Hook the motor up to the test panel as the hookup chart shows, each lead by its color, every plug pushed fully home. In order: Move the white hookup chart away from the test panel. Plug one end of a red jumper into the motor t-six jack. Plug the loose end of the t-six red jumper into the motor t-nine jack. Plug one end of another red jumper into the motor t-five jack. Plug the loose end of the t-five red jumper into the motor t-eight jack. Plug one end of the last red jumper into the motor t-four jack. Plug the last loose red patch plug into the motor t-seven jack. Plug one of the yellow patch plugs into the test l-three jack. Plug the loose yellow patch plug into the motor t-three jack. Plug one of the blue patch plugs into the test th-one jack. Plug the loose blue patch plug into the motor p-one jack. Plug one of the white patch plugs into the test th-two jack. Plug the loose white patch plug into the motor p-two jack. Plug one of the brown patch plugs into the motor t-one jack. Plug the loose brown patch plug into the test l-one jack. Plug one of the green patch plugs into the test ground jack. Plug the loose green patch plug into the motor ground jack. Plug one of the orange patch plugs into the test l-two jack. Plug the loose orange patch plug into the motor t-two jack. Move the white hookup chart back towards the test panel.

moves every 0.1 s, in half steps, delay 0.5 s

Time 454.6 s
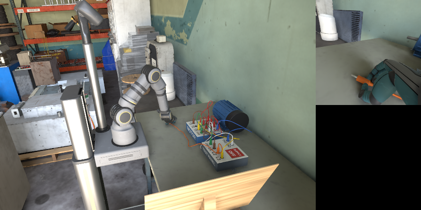C524 R512695593468582548583500555003t515526591i515548592m506536562e489585533

hold
hold
R500492498t501514493i501486492m500500497
R502480498t502521488i503481486
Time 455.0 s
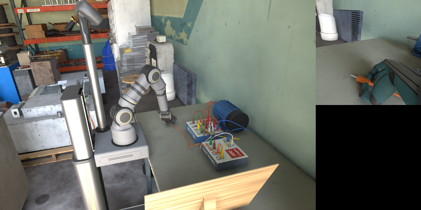C524 R512695593468582547583500555002t516527590i517547591m506536559e489585533

R504460498500498498500t502521487i503480485
R510436497498498494500t502519489i503483488m500501498
R524410495491496482500t502515492i503486491
R542390492480494473500t501511495i502489494m500501498
